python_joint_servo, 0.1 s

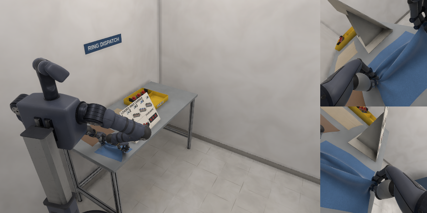R joints 38 44 -98 107 -2 -76 114, 394 -200 54, 2 -1 -100, 93 -37 2, 0, tips 14 48 120, 20 58 125, 4 56 124, -12 54 122, -28 56 109. L joints 12 10 -48 83 1 -49 26, 459 -3 29, 0 -1 -100, -90 43 0, 0, tips 14 -41 125, 22 -52 126, 2 -48 125, -12 -47 121, -28 -49 109. Torso joints 933. Base. Camera -835 -792 1246, 84 20 -51, 23 -97 0
right.servo_j([0.666, 0.767, -1.702, 1.870, -0.033, -1.332, 1.983])
right.gripper.move(0.000)
right.move_thumb(0.014, 0.048, 0.120)
right.move_index(0.020, 0.058, 0.125)
right.move_middle(0.004, 0.056, 0.124)
right.move_ring(-0.012, 0.054, 0.122)
right.move_little(-0.028, 0.056, 0.109)
left.servo_j([0.211, 0.182, -0.841, 1.450, 0.010, -0.860, 0.462])
left.gripper.move(0.000)
left.move_thumb(0.014, -0.041, 0.125)
left.move_index(0.022, -0.052, 0.126)
left.move_middle(0.002, -0.048, 0.125)
left.move_ring(-0.012, -0.047, 0.121)
left.move_little(-0.028, -0.049, 0.109)
torso.move(0.933)
base.move(0.000, 0.000, 0.000)

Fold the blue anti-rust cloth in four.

right.servo_j([0.666, 0.767, -1.702, 1.868, -0.033, -1.331, 1.983])
right.move_thumb(0.019, 0.069, 0.108)
right.move_index(0.020, 0.040, 0.117)
right.move_middle(0.005, 0.051, 0.121)
left.servo_j([0.227, 0.199, -0.842, 1.488, 0.036, -0.897, 0.439])
left.move_thumb(0.019, -0.078, 0.105)
left.move_index(0.019, -0.029, 0.115)
left.move_middle(0.005, -0.038, 0.120)
